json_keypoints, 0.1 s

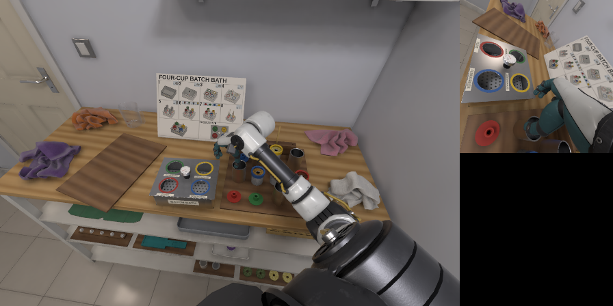R 486 -368 133, 0 0 -100, 97 24 0, 65, tips 15 7 124, 24 87 125, 7 87 125, -10 40 66, -21 38 59. Base. Head -37 45. Camera 56 -55 695, 57 -43 -70, -60 -80 0
{"arm": {"points": [485.4, -367.9, 252.8, 444.6, -377.7, 132.6, 526.9, -357.5, 133.0], "thumb": [15.0, 6.9, 124.3], "index": [23.9, 86.6, 125.5], "middle": [6.5, 86.8, 125.4], "ring": [-10.1, 40.2, 66.1], "little": [-21.3, 38.5, 59.0]}, "base": [0.0, 0.0, 0.000], "head": [-0.648, 0.779]}

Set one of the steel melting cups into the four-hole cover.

{"arm": {"points": [471.1, -400.0, 243.9, 429.1, -410.7, 123.8, 513.9, -388.1, 124.1], "thumb": [15.0, 5.7, 124.2], "index": [23.9, 87.8, 125.5], "middle": [6.5, 88.0, 125.4], "ring": [-10.1, 40.2, 65.9], "little": [-21.0, 38.5, 59.1]}, "base": [0.0, 0.1, 0.000]}
